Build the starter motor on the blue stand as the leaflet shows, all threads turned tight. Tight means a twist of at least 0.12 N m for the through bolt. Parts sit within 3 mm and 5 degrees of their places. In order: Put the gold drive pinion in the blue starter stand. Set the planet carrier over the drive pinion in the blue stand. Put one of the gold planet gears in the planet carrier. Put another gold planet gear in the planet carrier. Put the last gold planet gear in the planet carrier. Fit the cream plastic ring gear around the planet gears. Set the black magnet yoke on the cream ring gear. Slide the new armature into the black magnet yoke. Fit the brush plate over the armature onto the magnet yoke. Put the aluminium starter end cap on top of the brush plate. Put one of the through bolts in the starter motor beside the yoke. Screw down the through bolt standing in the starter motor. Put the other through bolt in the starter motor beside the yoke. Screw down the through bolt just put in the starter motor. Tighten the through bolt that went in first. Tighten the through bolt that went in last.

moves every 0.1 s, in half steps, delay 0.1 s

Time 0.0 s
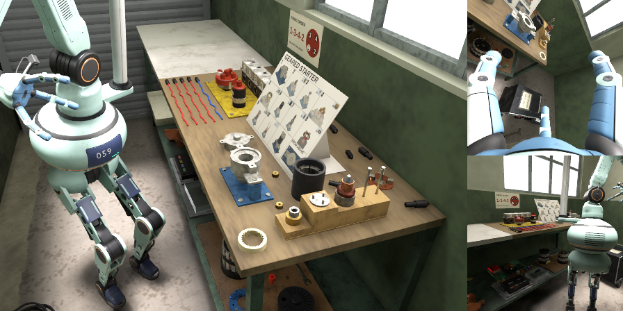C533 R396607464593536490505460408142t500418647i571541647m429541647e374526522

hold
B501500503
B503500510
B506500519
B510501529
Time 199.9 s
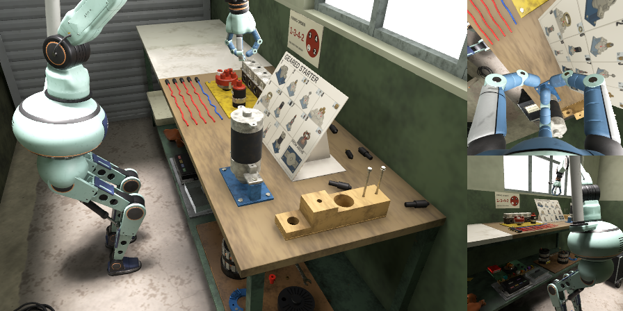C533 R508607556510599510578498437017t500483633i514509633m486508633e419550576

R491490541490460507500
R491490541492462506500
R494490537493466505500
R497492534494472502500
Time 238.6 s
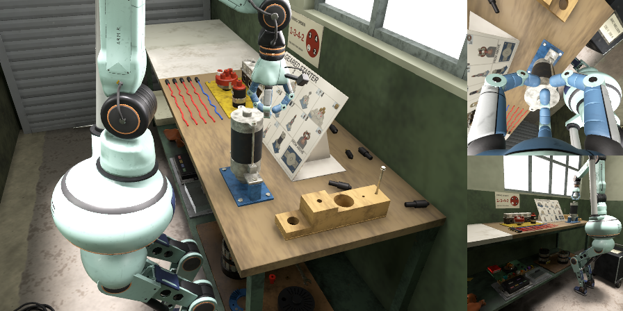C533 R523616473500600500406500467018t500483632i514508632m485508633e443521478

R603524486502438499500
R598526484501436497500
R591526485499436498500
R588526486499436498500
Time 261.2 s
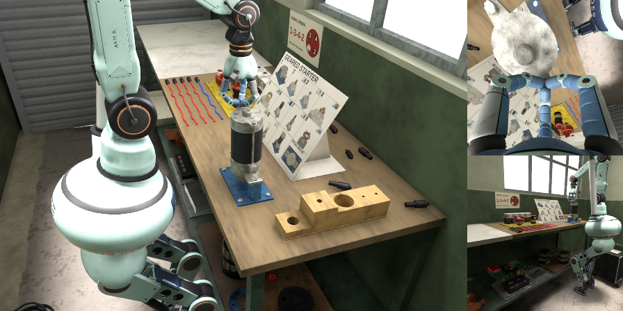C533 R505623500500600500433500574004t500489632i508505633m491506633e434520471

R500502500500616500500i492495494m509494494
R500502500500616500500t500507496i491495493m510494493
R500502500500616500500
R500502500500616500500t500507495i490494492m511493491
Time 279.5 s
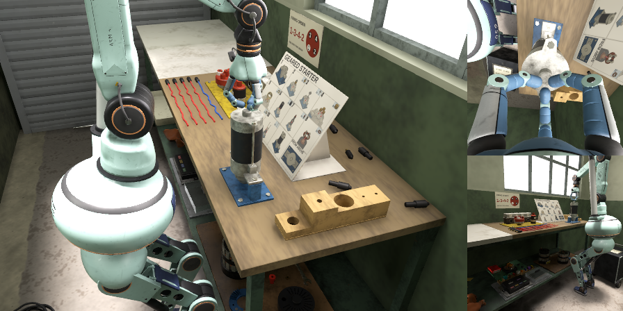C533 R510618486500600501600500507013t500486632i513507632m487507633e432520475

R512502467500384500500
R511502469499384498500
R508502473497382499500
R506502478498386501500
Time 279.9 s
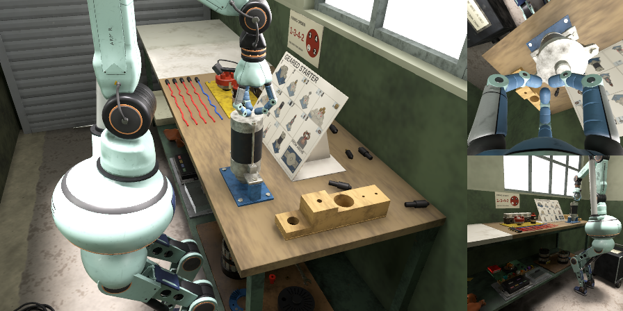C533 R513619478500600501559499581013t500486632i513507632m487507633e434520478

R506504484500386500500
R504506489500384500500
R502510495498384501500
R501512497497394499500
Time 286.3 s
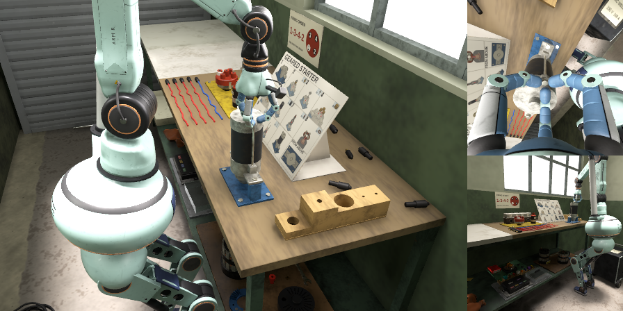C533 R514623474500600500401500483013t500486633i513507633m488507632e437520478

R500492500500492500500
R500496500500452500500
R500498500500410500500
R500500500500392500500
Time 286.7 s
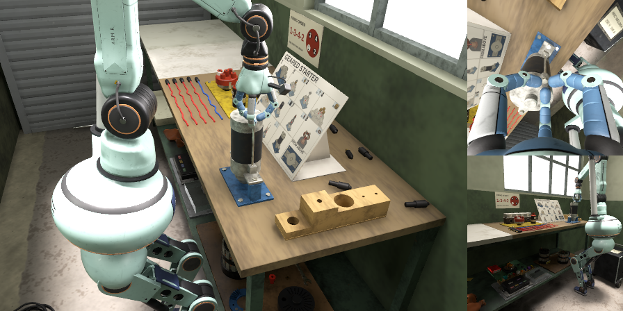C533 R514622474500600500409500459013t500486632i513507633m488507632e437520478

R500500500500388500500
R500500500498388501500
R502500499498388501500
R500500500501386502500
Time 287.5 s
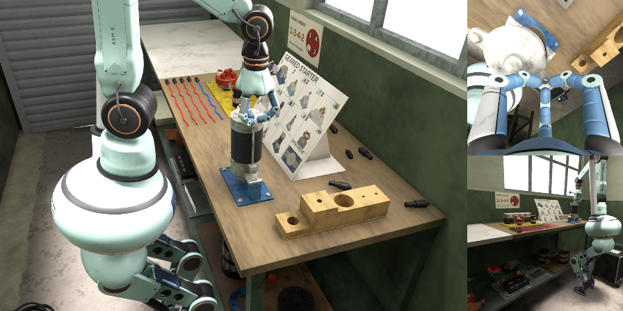C533 R514623474500600500552500415013t500486632i513507633m488507632e437520478

R500504500500478500500t500505500i496498500m504497500
R500502500500496500500t500505500i496497500m504498500
Rt500499500i496497500m501500500
Rt500503497i495497496m505497496
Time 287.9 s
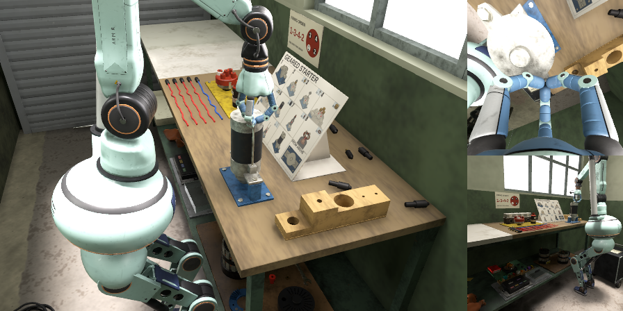C533 R514623474500600500568500427005t500490633i509505633m491505633e437520478

hold
hold
Rt500504497m506497496
R500500500t500505498i494497496
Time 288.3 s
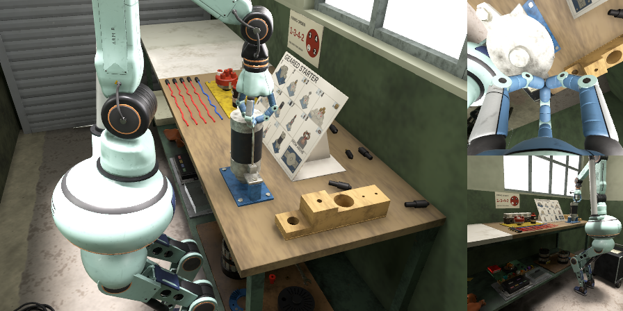C533 R514623474500600500568500426004t500490632i509505633m491505633e437520478

Rt500505497i493497495m507496495
hold
Rt500506496i492496494m508495494
Ri491495493m509494493
hold
Rt500508495i490495492m510493492
Ri489494491m511493491
R500500500500502500500
R500500500500512500500t500509494i488493490m512492490
R500500500500524500500t500510493i487493489m513492489
R500500500500530500500
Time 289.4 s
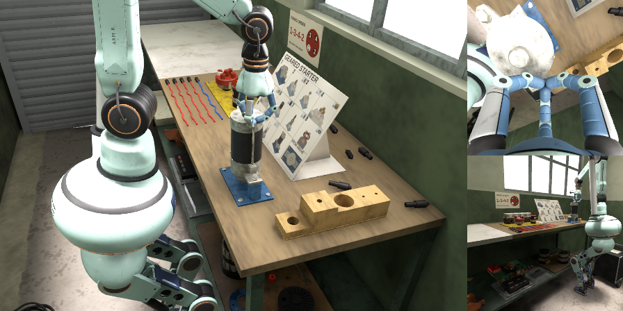C533 R514623474500600500565500424004t500490633i509505633m491505633e437520478

R500500500500530500500i486492488m514491488
R499500498500530500500t500511492i485492487m515490487
R499500498500530500500
R500500500500526500500t500512491i484491486m516490486
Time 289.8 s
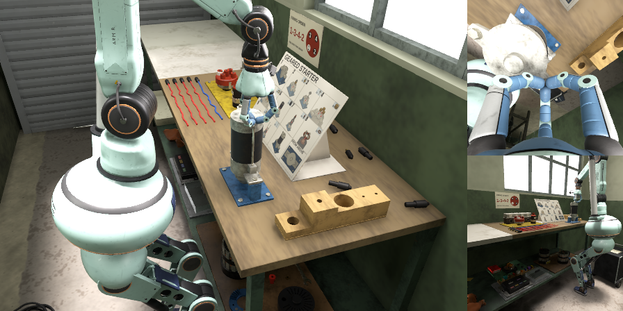C533 R514623474500600500546500411004t500490633i509505633m491505633e438520478

R500500500500524500500i483491485m516489485
R500500500500524500500t500513490i482491484m517489484
R500500500500522500500
R499500498500522500500i481490483m518488483
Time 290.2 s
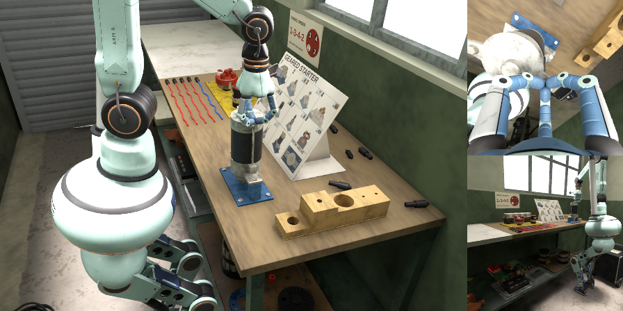C533 R514623474500600500528500404004t500490633i509505633m491505633e438520478

R499500498500522500500t500514489i481490482m519488482
R500500500500522500500
R500500500499524498500t500515488i480489480m520487480
R500500500499522498500
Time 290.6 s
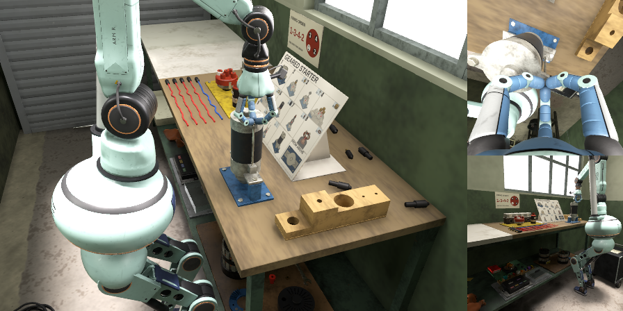C533 R514623474500600500511500401004t500490633i509505633m491505633e438520478

R500500500500522500500t500516487i479489479m521486479
R499500498500522500500i478488478m521486478
R499500498500522500500
R500500500500524500500t500517486i477488477m522486477
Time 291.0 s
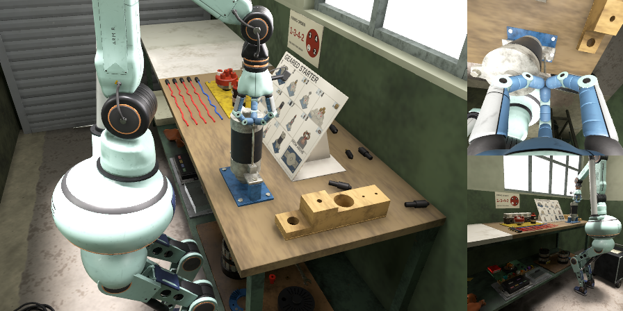C533 R514623474500600500494500400004t500490633i509505633m491505633e437520478

R500500500500524500500
R500500500500522500500
R500500500500522500500
R499500498500524500500
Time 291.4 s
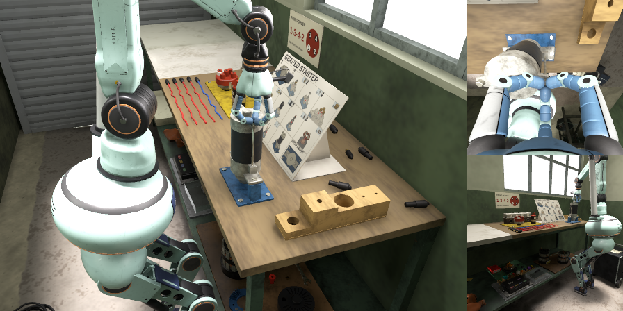C533 R514623474500600500477500403004t500490633i509505633m491505633e438520478

R499500498500524500500
R500500500500522500500
R500500500500522500500
R500500500500522500500
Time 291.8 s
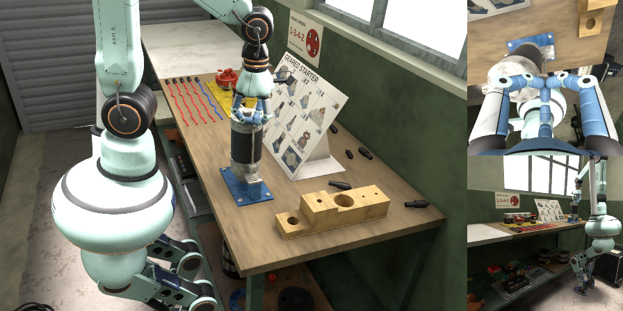C533 R514623474500600500460500408004t500490633i509505633m491505633e438520478

R500500500500522500500
R500500500500524500500
R500500500500522500500
R500500500500516500500
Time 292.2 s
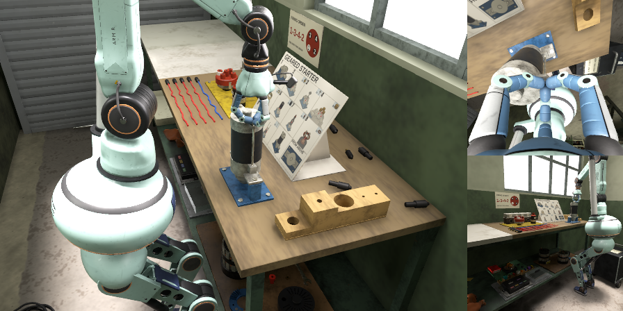C533 R514623474500600500447500415004t500490633i509505633m491505633e438520478

R500500500500512500500
R500500500500510500500
R500500500500508500500
R500500500500508500500
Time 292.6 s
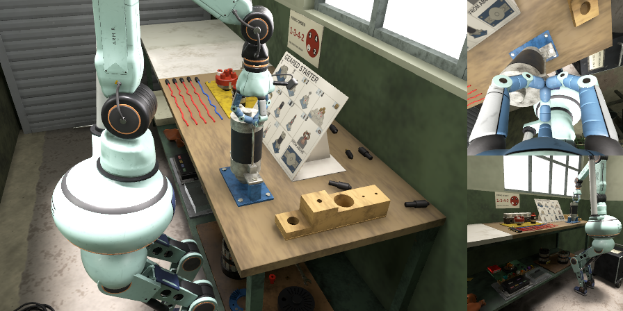C533 R514623474500600500437500423004t500490633i509505633m491505633e438520478

R500500500500508500500
R500500500500508500500
R500500500500508500500
R500500500500508500500
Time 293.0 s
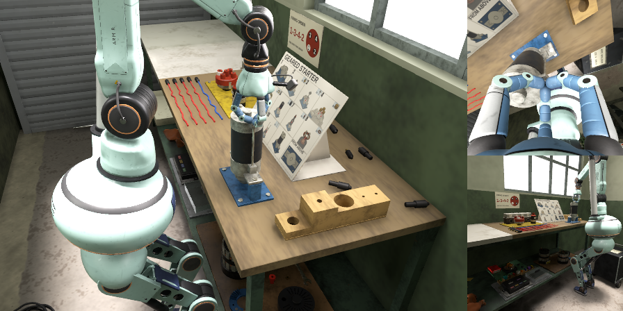C533 R514623474500600500432500426004t500490633i509505633m491505633e438520478

R500500500500508500500
R500500500500508500500
R500500500500508500500
R500500500500514500500
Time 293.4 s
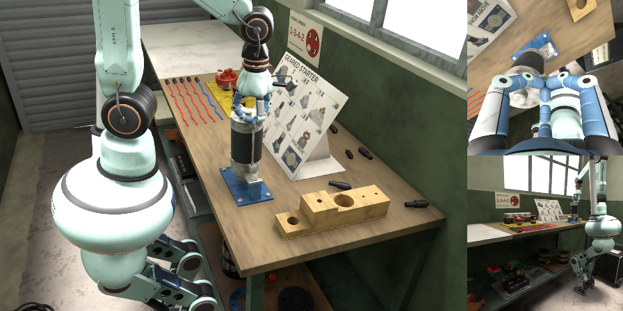C533 R514623474500600500428500430004t500490633i509505633m491505633e438520478

R500500500500520500500i477488476m522485476
R500500500500524500500
R500500500500522500500
R500500500500516500500
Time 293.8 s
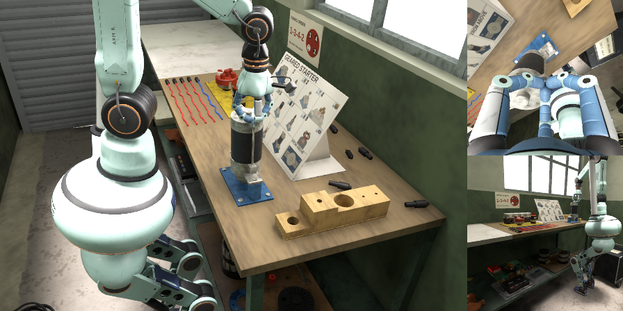C533 R514623474500600500420500441004t500490633i509505633m491505633e438520478

R500500500500512500500
R500500500500510500500
R500500500500508500500
R500500500500508500500
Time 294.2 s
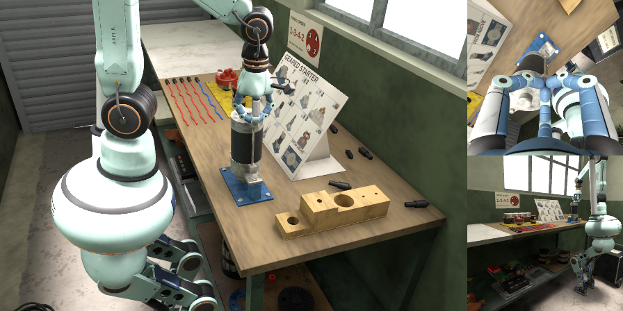C533 R514623474500600500414500449004t500490633i509505633m491505633e438520478

R500500500500510500500
R500500500500514500500
R500500500500520500500
R500500500500524500500
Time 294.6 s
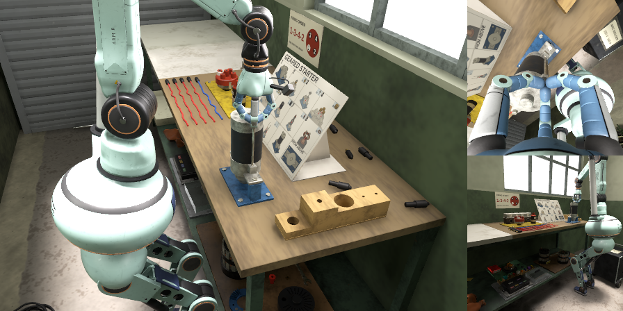C533 R514623474500600500411500454004t500490633i509505633m491505633e437520478

R500500500500524500500
R500500500500496500500
Ri476489476m521484477
R500500500500496500500
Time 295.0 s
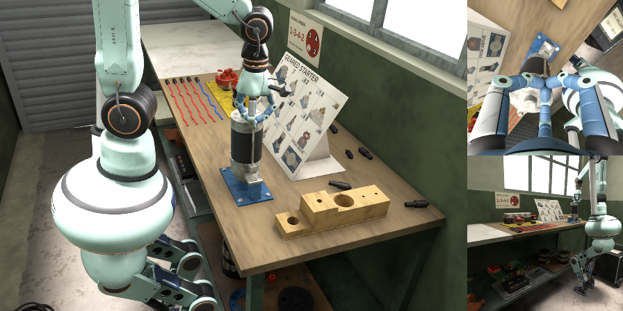C533 R514623474500600500407500463004t500490633i509505633m491505633e437520479

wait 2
Rt500514489i480491482m518487482
R500498500t500506496i491496494m508494494
R500494500t500499500i501500500m499500500
R500492500500494500500t500497500i503502500m497502500
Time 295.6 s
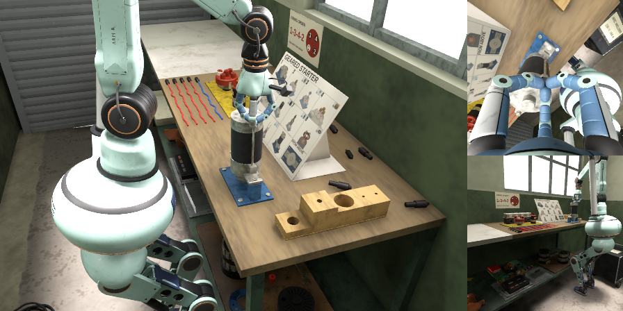C533 R514623474500600500408500462004t500490633i509505633m491505633e437520479

R500492500500458500500t500495500i504502500m496503500
R500498500500422500500i504502500
R500500500498406501500m498501500
R500500500498402501500
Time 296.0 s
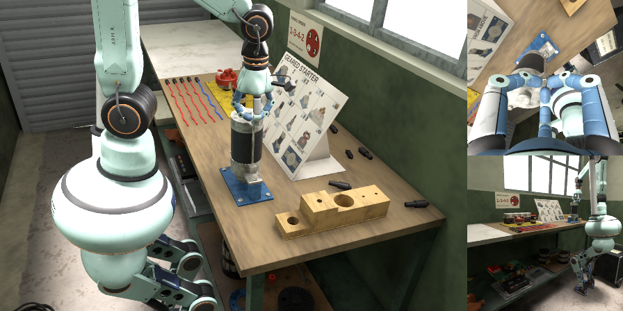C533 R514622474500600500423500436012t500486633i512507633m488507633e437520479

R501500502500402500500
R500500500500404500500
R500500500500402500500
R500500500500400500500
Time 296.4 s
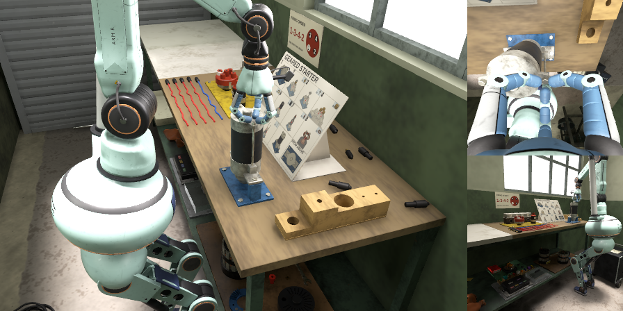C533 R514622474500600500486500401013t500485633i513507633m487507633e437520478

R500500500501402502500
R500502500501404502500
R500504500500402500500
R500508500500408500500t500506500i495498500m505497500
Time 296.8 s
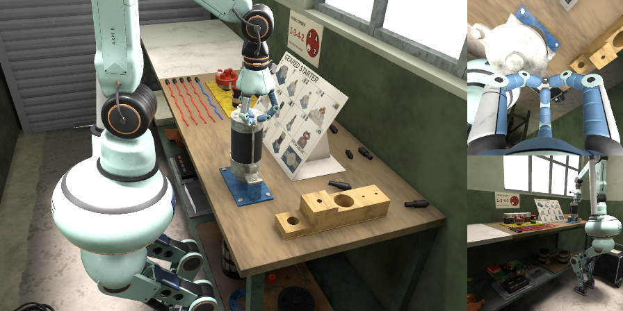C533 R514622474500600500556500417013t500485633i513507633m487507633e437520479

R500508500500444500500
Ri495498500
Rt500500499i495497500
R500502500t500501499i499499499m502499499
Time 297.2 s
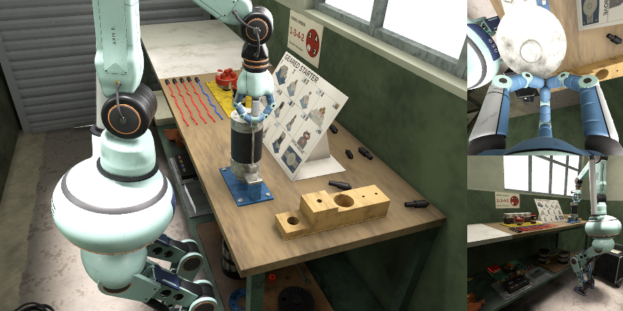C533 R514623474500600500586500449005t500490633i509506633m490506633e437520478

Rt500504497i495497496m506497495
hold
Rm506497496
Ri495497496
Rt500505497i494496495m507496495
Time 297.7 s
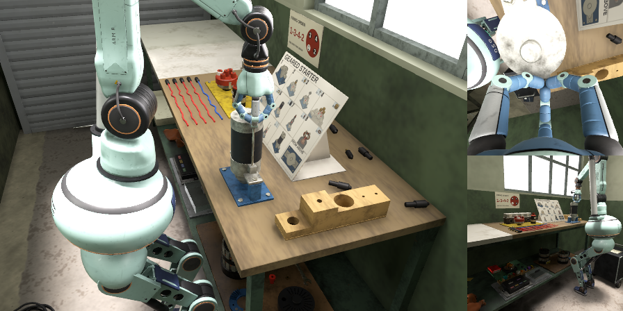C533 R514623474500600500586500449005t500490633i509505633m491505633e438520478

Rt500506497i493496495m508495495
R499500498i492495494m509495494
hold
Rt500507495i491494492m510494492
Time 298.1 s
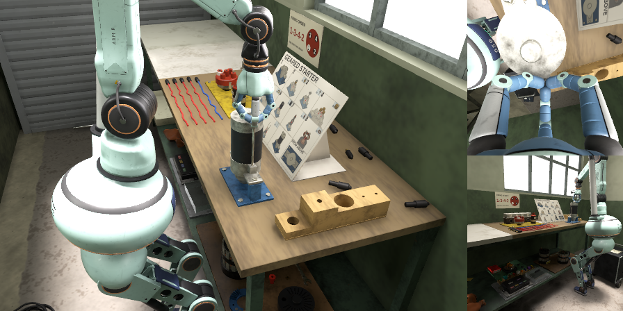C533 R514623474500600500586500449005t500490633i509505633m491505633e437520478

hold
Rt500508494i489494491m511493491
hold
Rt500509494i488493490m512492490
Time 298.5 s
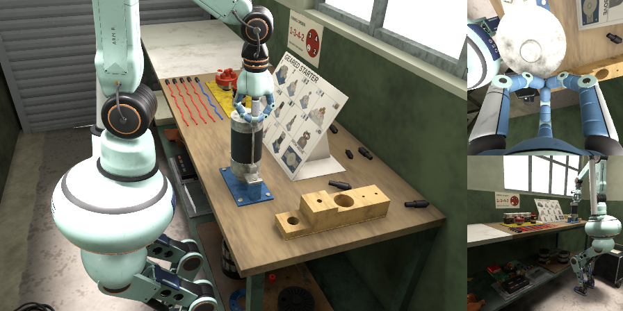C533 R514623474500600500586500449004t500490633i509505633m491505633e437520478

Ri487493489m513492489
Rt500510493i486493488
R500500500500506500500t500511493i486492488m514491488
R500500500500514500500t500511492i485492487m514491487
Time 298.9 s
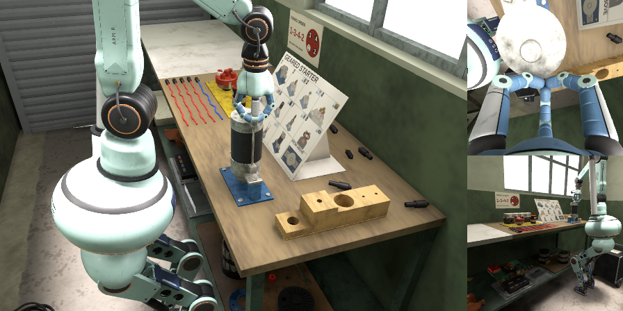C533 R514623474500600500586500448004t500490633i509505633m491506633e437520478

R500500500500518500500i484492486m515490487
R500500500500518500500t500512491i483492485m515489486
R500500500500518500500
R500500500500520500500t500513491i482491484m516488485
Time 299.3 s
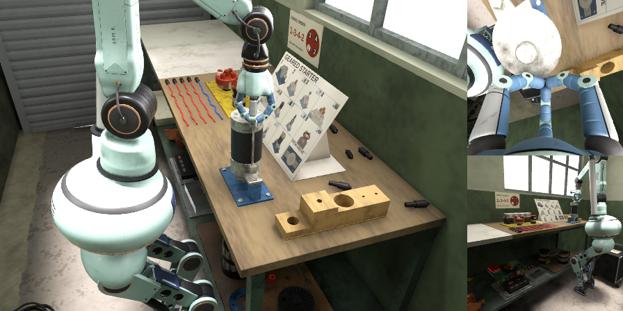C533 R514623474500600500579500439004t500490633i509505633m492506633e437520478

R500500500500520500500t500513490i481491483m516488484
R500500500500518500500t500514489i480491482m517487483
R500500500500514500500i479491481m517487482
R500500500500510500500t500515488i479490480
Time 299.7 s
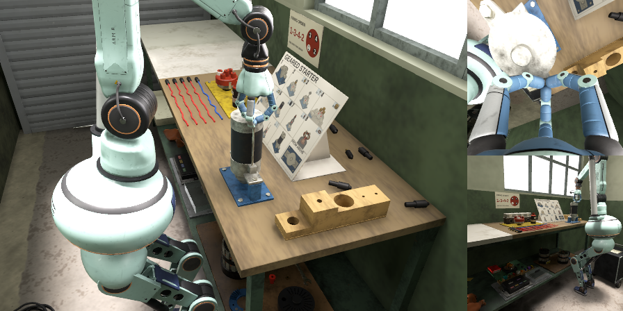C533 R514623474500600500569500428004t500490633i510504633m492506633e437520478

R500500500500508500500i478490480m518486481
R500500500500506500500t500516488i477490479m519486480
R500500500500506500500
R500500500500508500500t500517487i476489477m520485479
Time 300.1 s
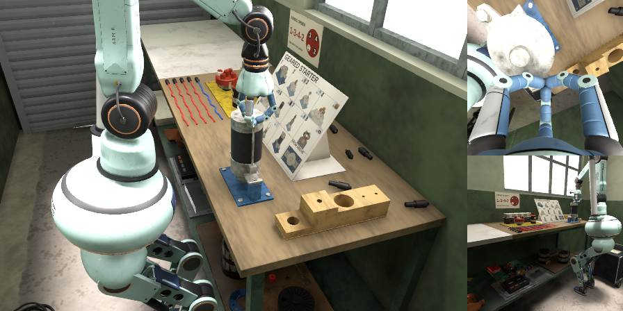C533 R514623474500600500566500425004t500490633i510505633m492506633e438520479

Rt500517486i476489476m520484478
R500500500500504500500i475489475m521484477
R500500500500506500500
hold
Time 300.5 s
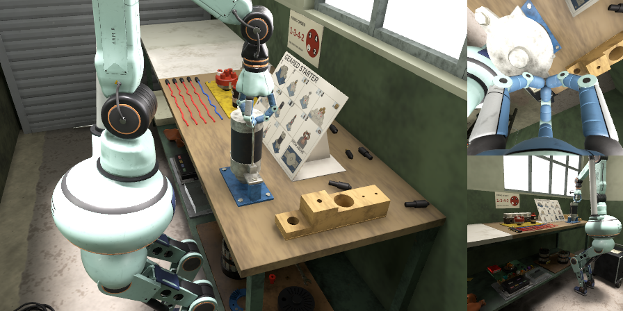C533 R514623474500600500563500423004t500490633i510505633m492506633e437520478

R500500500500504500500
R500500500500506500500
hold
R500502500499506498500
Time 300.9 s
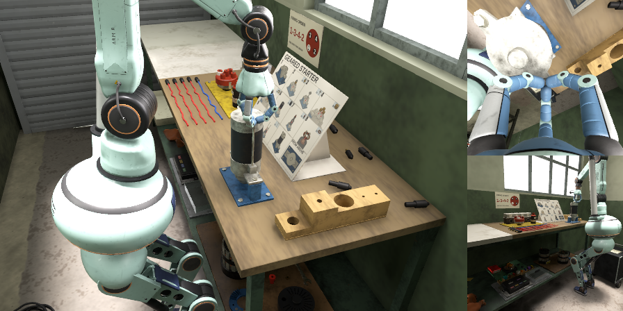C533 R514623474500600500561501421005t500490633i510504633m492506633e437520479

hold
R500500500500504500500t500518485i474490474m520483476
R502500499501506502500
R502502499500506500500
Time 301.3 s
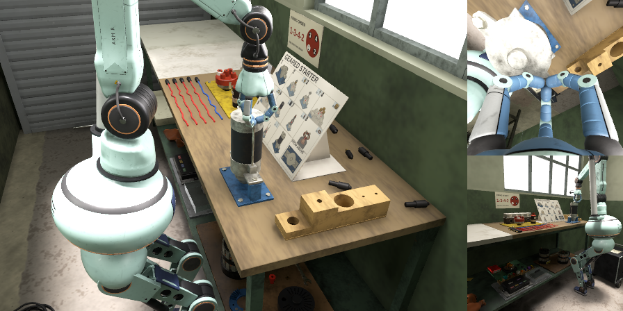C533 R514623474500600500559500420005t500490633i510504633m492507633e437520479

R500502500500508500500
R500500500500510500500
R502500499500510500500
hold
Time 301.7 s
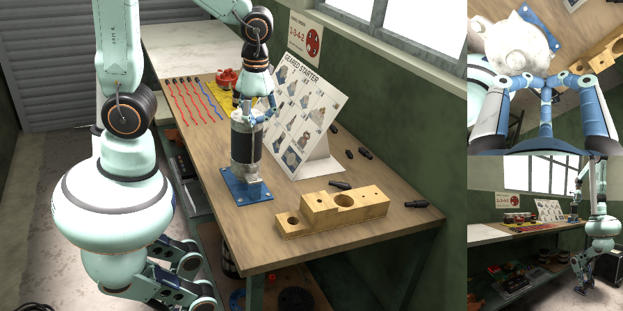C533 R514623474500600500555500416005t500490633i510504633m492507633e437520479

R500502500500506500500
hold
R500502500500506500500t501518485i473491474m519481476
R500502500500506500500
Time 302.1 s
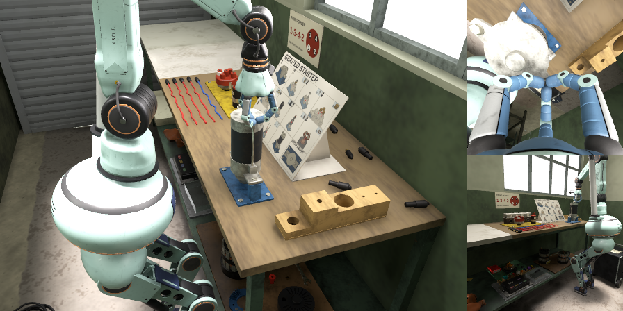C533 R514623474500600500552500415005t500490633i510504633m492507633e437520479

R500502500500508500500
R500502500498510501500
R500502500498512501500
R500502500500512500500
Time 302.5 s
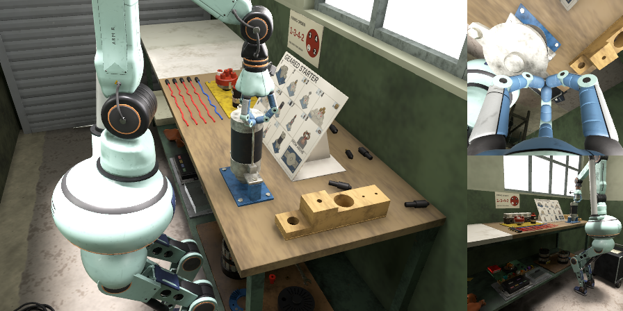C533 R514623474500600500548500412005t500490633i511504633m492507633e437520478

R500502500500512500500
R500502500500512500500t501518485i472492473m519480476
R502502499500512500500
R502502499500510500500
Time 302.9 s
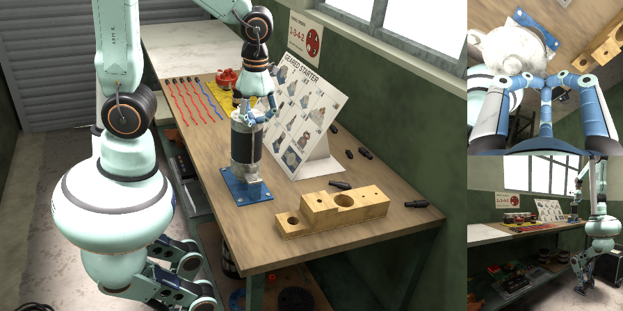C533 R514623474500600500542500409005t500490633i511504634m492507634e437520478

R500502500500508500500
R500502500500508500500
R500502500500510500500t501518485i472493473
R500502500500510500500
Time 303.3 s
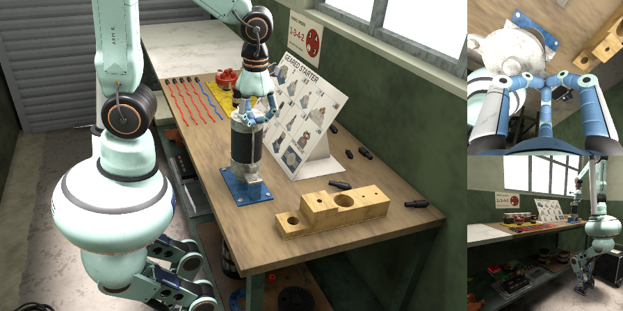C533 R514623474500600500536500407005t500490633i511504634m492507634e437520478

R500502500500508500500
R502502499500508500500
R502502499500508500500t501518485i471494473m519479476
R500502500500508500500
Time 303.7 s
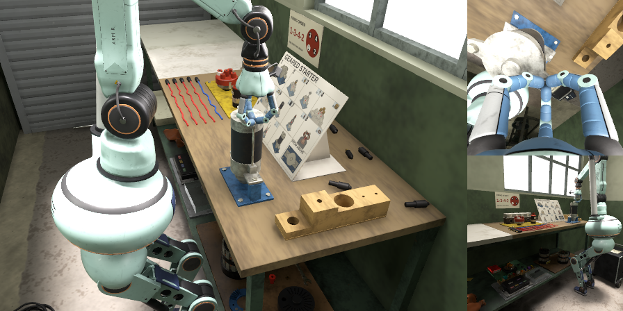C533 R514623474500600500530500405005t500490634i510504634m492507634e437520478

R500502500500508500500
R500502500500508500500
R500502500500508500500
R500502500500508500500
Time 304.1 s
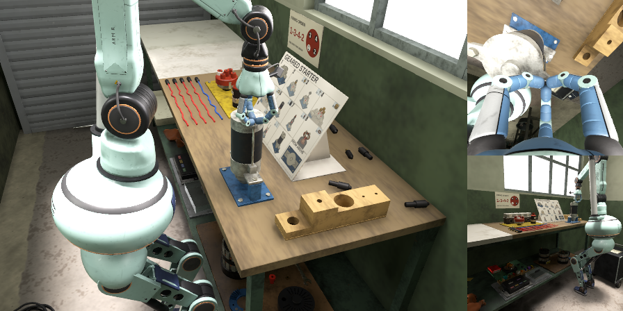C533 R514623474500600500526500403005t500490634i509506633m492507634e437520478

R500502500500508500500
R500502500500508500500
Rt501518485m518478475
hold
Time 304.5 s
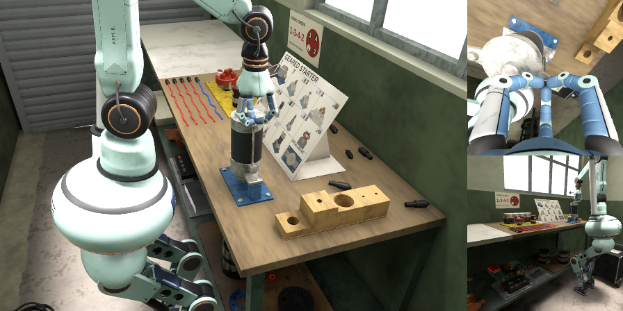C533 R514623474500600500521500402005t500490634i509506633m492507634e437520478

hold
R500502500500504500500
R500502500500508500500t501518485m520482476
R500502500500510500500
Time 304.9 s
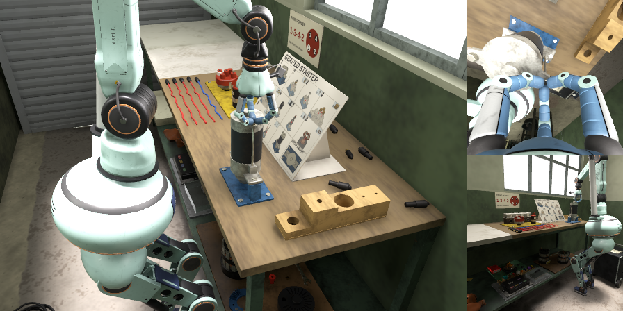C533 R514623474500600500519500402005t500490634i509506633m490504634e437520478

R500502500500510500500
R500502500500510500500
R500502500500510500500
R500502500500508500500
